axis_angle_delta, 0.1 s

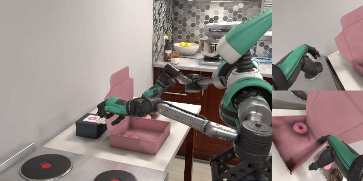R 450 -79 103, -2 0 -100, 96 27 -2, 92, tips 15 -7 124, 24 100 125, 6 100 125, -10 40 66, -21 39 60. L 561 288 212, 47 -34 -81, -82 17 -55, 34, tips 15 -22 125, 24 -71 126, 6 -71 125, -10 -40 66, -22 -39 60. Base. Camera 272 1388 681, 16 -94 -30, -99 -17 0

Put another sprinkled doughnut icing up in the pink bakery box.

right position: -0.2 -5.3 -0.3; rotation: -0.05 0.22 -0.97 7.1; gripper: 9.2; thumb: 0.0 0.0 0.0; index: 0.0 0.0 0.0; middle: 0.0 0.1 0.0; ring: 0.0 0.0 -0.1; little: 0.0 0.0 0.0
left position: 0.0 0.0 0.0; rotation: 0.87 -0.05 0.48 0.1; gripper: 3.4; thumb: 0.0 0.0 0.0; index: 0.0 0.1 0.0; middle: 0.0 0.0 0.0; ring: 0.0 0.0 0.0; little: 0.1 0.0 0.0
base: 0.0 0.0 0.0
